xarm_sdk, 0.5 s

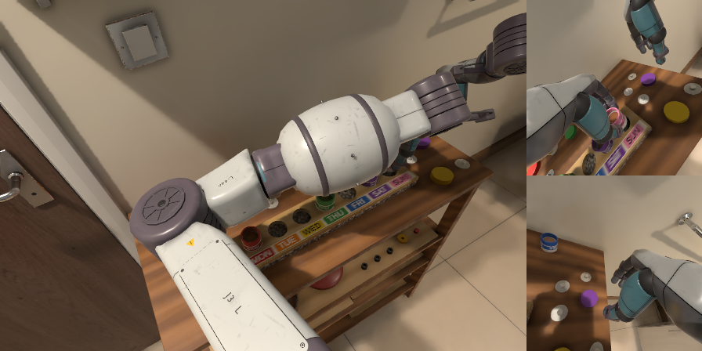R 648 -374 98, -1 -1 -100, 91 -42 0, 56, tips 21 19 154, 30 96 155, 6 96 155. L 609 -179 78, 0 0 -100, -94 35 0, 33, tips 21 -31 153, 30 -85 155, 5 -84 154. Camera 246 283 609, 65 -23 -73, -45 -89 -11
right.set_servo_cartesian([648.1, -374.0, 97.9, -179.8, 0.7, 65.3])
right.set_gripper_position(402)
right.move_thumb(21.2, 19.4, 153.6)
right.move_index(30.2, 95.7, 154.8)
right.move_middle(6.0, 96.3, 154.9)
left.set_servo_cartesian([609.0, -178.5, 77.8, -179.8, -0.1, -110.5])
left.set_gripper_position(235)
left.move_thumb(20.9, -31.3, 153.1)
left.move_index(30.2, -85.4, 154.9)
left.move_middle(5.4, -83.8, 154.0)

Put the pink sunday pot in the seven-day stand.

right.set_servo_cartesian([647.8, -374.5, 97.8, -179.8, 0.6, 65.3])
right.move_thumb(21.1, 19.6, 153.8)
right.move_index(30.1, 95.7, 154.7)
right.move_middle(6.0, 95.9, 154.9)
left.set_servo_cartesian([607.0, -178.8, 74.9, -179.0, -1.0, -110.6])
left.set_gripper_position(128)
left.move_thumb(24.0, -57.1, 146.1)
left.move_index(29.4, -66.5, 149.9)
left.move_middle(6.1, -77.5, 152.0)
